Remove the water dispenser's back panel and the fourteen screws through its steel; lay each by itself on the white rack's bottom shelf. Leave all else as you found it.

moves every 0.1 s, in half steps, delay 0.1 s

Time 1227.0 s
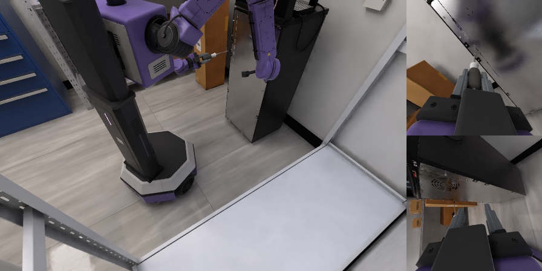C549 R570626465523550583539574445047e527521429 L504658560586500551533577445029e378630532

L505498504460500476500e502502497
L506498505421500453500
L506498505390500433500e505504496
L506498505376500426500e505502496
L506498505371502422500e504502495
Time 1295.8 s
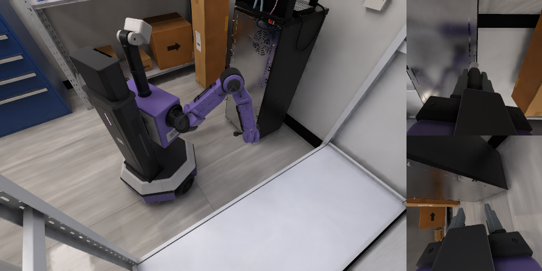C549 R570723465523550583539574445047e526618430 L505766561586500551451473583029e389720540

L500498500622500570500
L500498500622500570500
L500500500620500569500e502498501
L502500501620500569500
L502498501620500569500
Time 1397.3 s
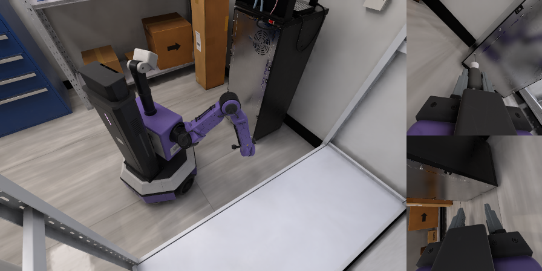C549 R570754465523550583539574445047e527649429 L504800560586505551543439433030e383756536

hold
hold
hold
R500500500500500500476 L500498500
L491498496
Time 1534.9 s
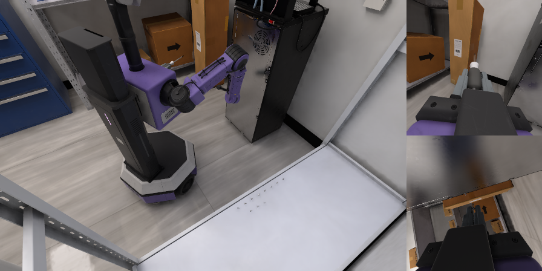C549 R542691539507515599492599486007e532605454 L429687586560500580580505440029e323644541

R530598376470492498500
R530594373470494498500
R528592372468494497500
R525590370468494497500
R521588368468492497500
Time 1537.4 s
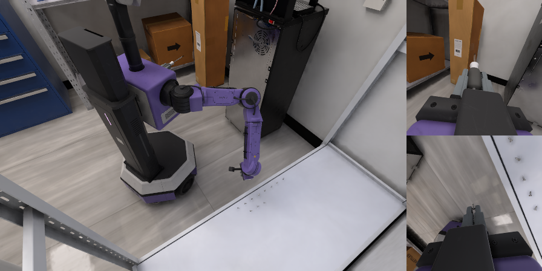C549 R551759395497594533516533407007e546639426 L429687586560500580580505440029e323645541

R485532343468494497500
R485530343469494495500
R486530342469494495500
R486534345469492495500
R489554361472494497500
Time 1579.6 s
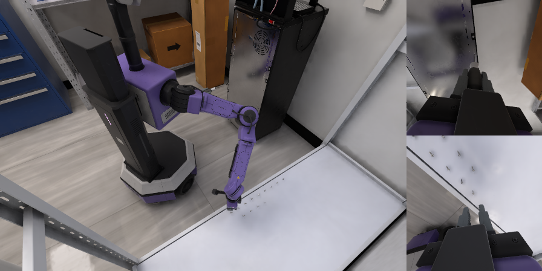C549 R529764351500600500494500400023e544651410 L505727561586499551453461579029e383688537

L500498500620500569500
L500500500620500569500e497502498
L500500500620500569500
L500500500620500569500
L500498500622500570500e499500502
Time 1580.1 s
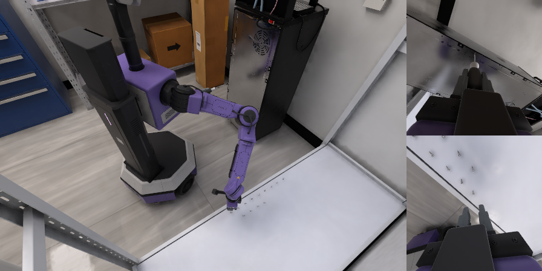C549 R529764351500600500494500400023e544651410 L505727561587500550489402518029e383687538

L500498500622500570500
L500498500622500570500
L500500500620500569500e500500500
L500500500620500569500
L500500500620500569500
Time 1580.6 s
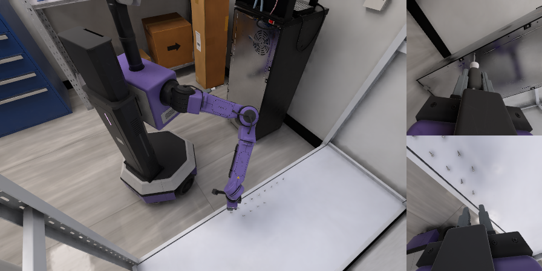C549 R529764351500600500494500400023e544651410 L505727561586501550535427441029e383687538

L500500500622500570500e501500498
L500498500622500570500
L500498500622500570500
L500498500620500569500e503500500
L500498500620500569500
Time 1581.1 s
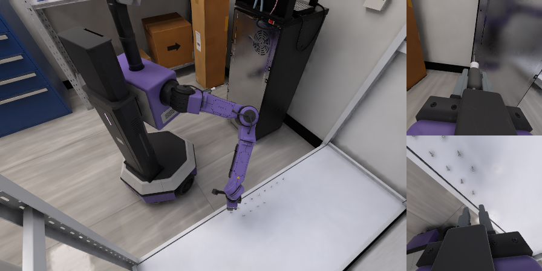C549 R529764351500600500494500400023e544651410 L504727561586501551551514415029e384687538

L502500501617500567500
L503500502596500555500e506500499
L506500505570500540500
L505498504540500524500
hold
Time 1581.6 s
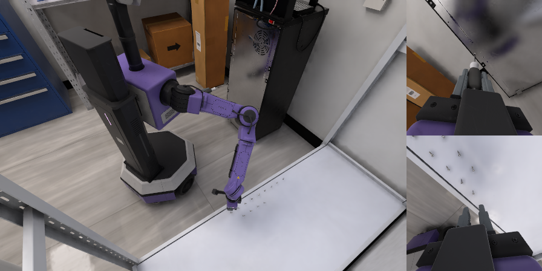C549 R529764351500600500494500400023e544651410 L505727561586500552531579448029e384686538

hold
hold
hold
hold
L505498504460500476500
L506498505421502453500e504500498
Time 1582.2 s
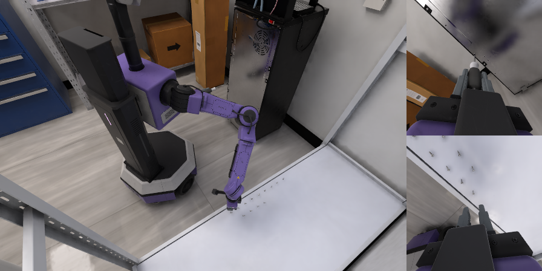C549 R529764351500600500494500400023e544651410 L505727561586501552528583452029e384686538

L506498505389502432500e504502498
L506498505376500426500e502502497
L508498503370500424500e504502498
L506498505368500423500e504500498
L506498505367500421500e503500500
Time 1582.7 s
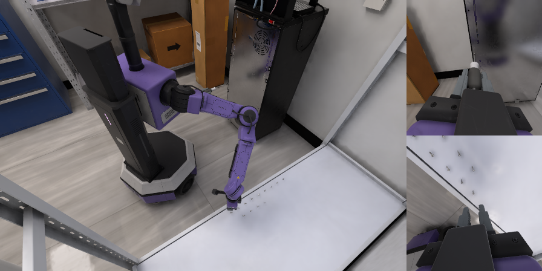C549 R529764351500600500494500400023e544651410 L505727561586501551550522416030e384687538

L506498505367500421500e503500500
L506496505367500421500e503502500
L506498505368500423500e504500498
L506498505368500423500e504500498
L505498506368500423500e504500498
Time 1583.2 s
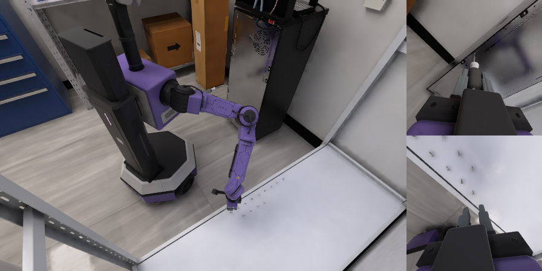C549 R529764351500600500494500400023e544651410 L505727561586500551535428441030e384687538

L505498506367500421500e504500498
L505498506367500421500e504500498
L506498505366500423500e504500498
L506498505366500423500e504502498
L506498505367500424500e504502498
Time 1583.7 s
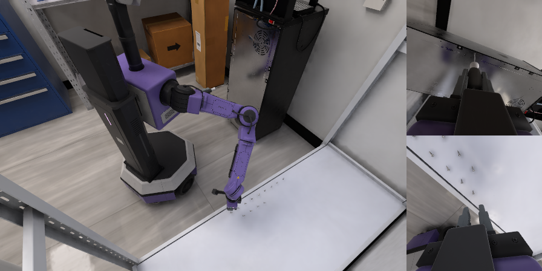C549 R529764351500600500494500400023e544651410 L505727561586500550486404523030e384687537

L506498505368500423500e505502496
L506498505367500424500e506500499
L506500505366500423500e506500499
L506500505366500423500e506500499
L506500505366500423500e506500499
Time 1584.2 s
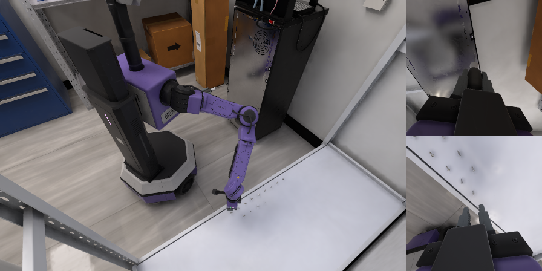C549 R529764351500600500494500400023e544651410 L505727561586499551451473583030e384688537

L506500505367500424500e506500499
L505500504375502427500e503500500
L502498501415500451500
L498498499460500476500
L497498498502500501500
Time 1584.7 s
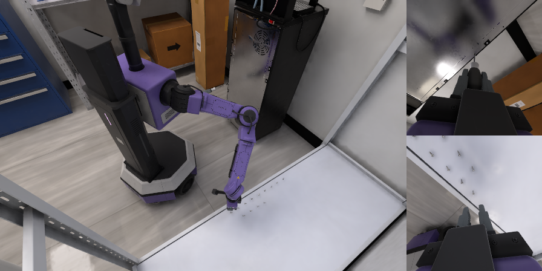C549 R529764351500600500494500400023e544651410 L505727561586499551459558570029e384688537

L497500500528500515500
L498498499560500533500
L500498500587500550500e500498500
L500500500608500563500
L500500500617500567500e498500499
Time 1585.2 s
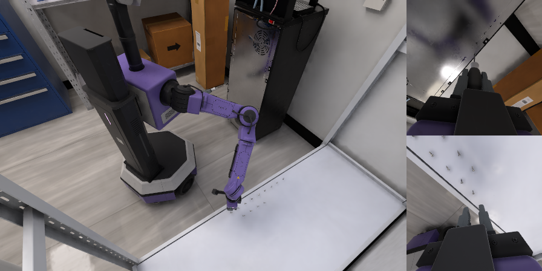C549 R529764351500600500493500400023e544651410 L504727561586499551454542578029e383688537

L500500500620500569500
L500500500620500569500e497500500
L500498500620500569500
L500498500620500569500e497500500
L500498500620500569500
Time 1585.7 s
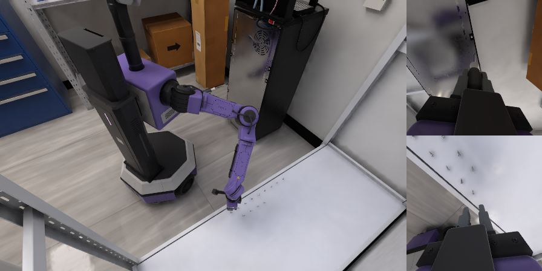C549 R529764351500600500494500400023e544651410 L504727561586499551455452575029e383688537

L500500500622500570500e498500499
L500500500622500570500
L500500500622500570500
L500500500620500569500e500500500
L500500500620500569500
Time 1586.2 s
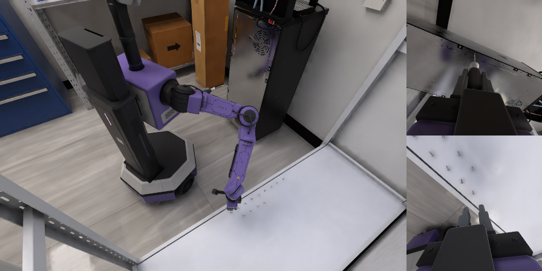C549 R529764351500600500494500400023e544651410 L504727561587500550495401509030e383687538

L500500500620500569500
L500498500622500570500e500502500
L500498500622500570500
L500498500620500569500
L500500500620500569500e503500500
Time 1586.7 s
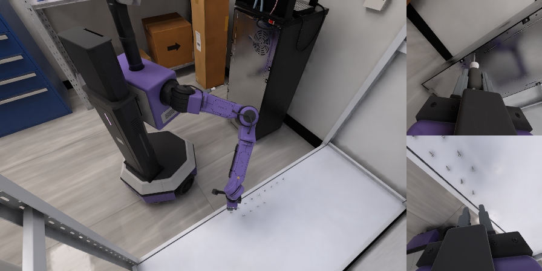C549 R529764351500600500494500400023e544651410 L504727561586501550538434435030e383687538

L500500500620500569500
L500500500622500570500e501502498
L500498500622500570500
L500498500622500570500
L502498501617500567500e503500500
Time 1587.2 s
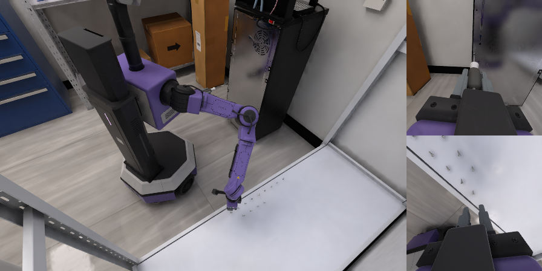C549 R529764351500600500494500400023e544651410 L504727561586501551550524416030e383687538

L503500502596500555500
L506500505570500540500
L506500502541500522500
L503498502519500511500
L503498502
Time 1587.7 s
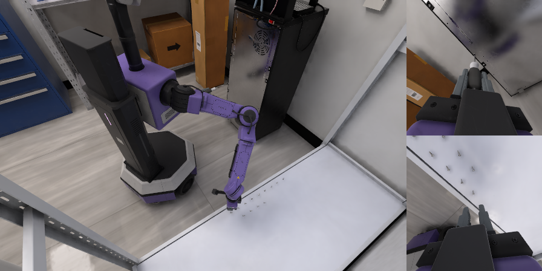C549 R529764351500600500494500400023e544651410 L505727561586500552530581450030e384687538

hold
hold
hold
L505498504460500476500
L506498505421500453500e504502498
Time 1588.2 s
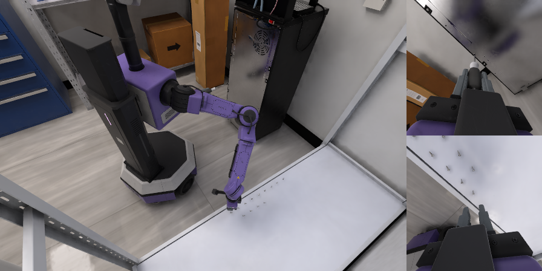C549 R529764351500600500494500400023e544651410 L505727561586500552529583452029e384687538

L506498505387500434500e502502497
L506498505374500424500e502502497
L506498505370500424500e502500497
L506498505368500423500e504500498
L506498505368500423500e504500498
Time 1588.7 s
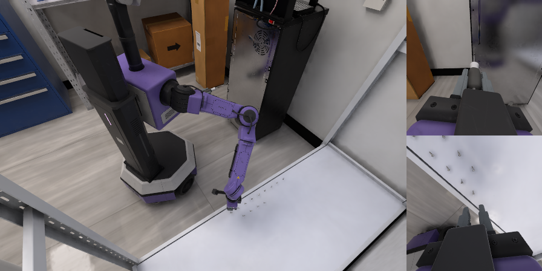C549 R529764351500600500494500400023e544651410 L505727561586500551550522416030e384687538

L506498505367500421500e504502498
L506498505367500421500e504502498
L506496505367500421500e503500500
L506498505367500421500e503500500
L506498505367500421500e504500498
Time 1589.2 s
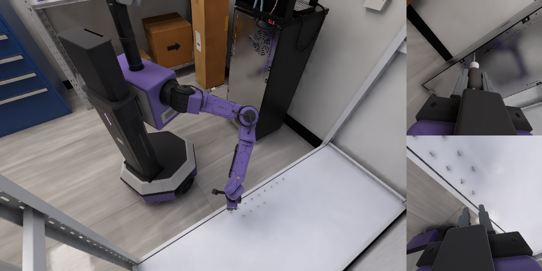C549 R529764351500600500494500400023e544651410 L505727561586500551531421447030e383687537

L505498506367500421500e504500498
L505498506368500423500e504500498
L505498506367500424500e504500498
L506498505367500424500e506500499
L506498505366500423500e506500499
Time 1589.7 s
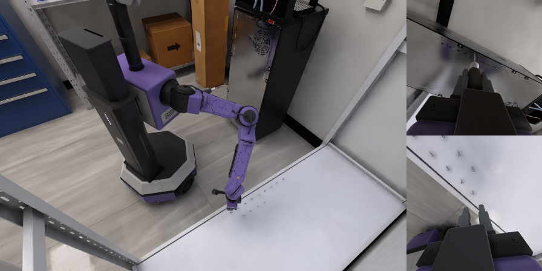C549 R529764351500600500494500400023e544651410 L505727561586499550482407531030e383688537

L506498505366500423500e506500499
L506500505366500423500e506500499
L506498505367500424500e506500499
L506500505367500424500e506500499
L506500505367500424500e506500499
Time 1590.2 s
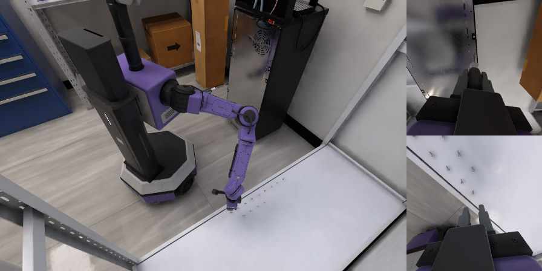C549 R529764351500600500494500400023e544651410 L505727561586499551450483585030e383688537

L506500505366500423500e506500499
L505500504373502426500e503500500
L502500501
L497498500460500476500
L497498498502500501500
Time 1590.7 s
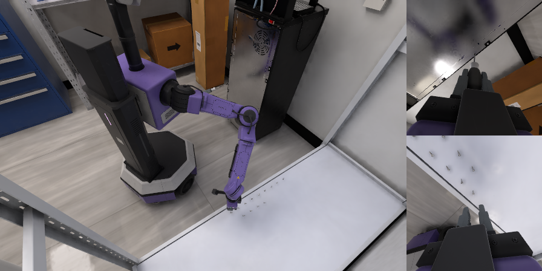C549 R529764351500600500494500400023e544651410 L504727561586499551462566565030e383688536

L498498499528500515500
L498498499561500534500
L500498500589500551500e498500499
L500498500608500563500
L500500500615500566500
